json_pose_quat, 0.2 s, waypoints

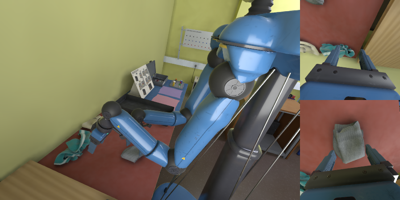R 393 59 56, 0 0 -100, -94 35 0, 93. L 518 238 179, 34 0 -94, 0 100 0, 60. Base. Camera 182 674 704, 23 -86 -45, -94 -32 14
{"right": {"position": [0.393, 0.059, 0.056], "rotation": [0.002, 0.570, -0.822, -0.001], "gripper": 0.093}, "left": {"position": [0.518, 0.238, 0.179], "rotation": [0.173, 0.001, 0.985, 0.000], "gripper": 0.060}, "base": [0.000, 0.000, 0.000]}

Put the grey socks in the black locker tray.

{"right": {"position": [0.393, 0.054, 0.014], "rotation": [0.000, 0.586, -0.810, -0.002]}}
